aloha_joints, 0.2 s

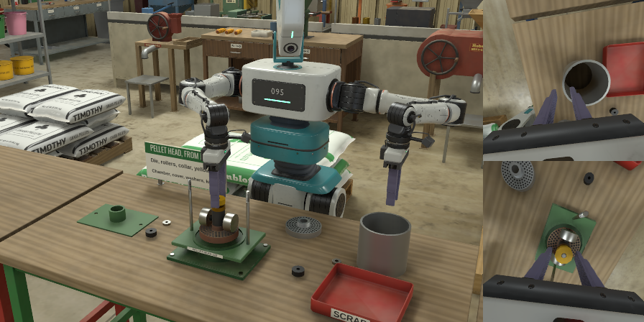R joints 96 -2 -93 50 96 -92 125, 559 12 190, 0 0 -100, 96 28 0, 58. L joints 107 99 -97 120 93 -100 -65, 307 461 189, 0 0 -100, 100 6 0, 34. Torso joints 383. Base. Camera 1768 793 879, -80 -47 -37, -50 87 -1
[1.870, 1.726, -1.697, 2.092, 1.615, -1.737, -1.138, 0.27, 1.674, -0.032, -1.620, 0.872, 1.683, -1.599, 2.189, 0.46, 0.383, 0.000, 0.000, 0.000]

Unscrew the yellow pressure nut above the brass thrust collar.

[1.870, 1.726, -1.697, 2.092, 1.615, -1.737, -1.138, 0.27, 1.691, -0.034, -1.657, 0.870, 1.720, -1.581, 2.561, 0.46, 0.383, 0.000, 0.000, 0.000]
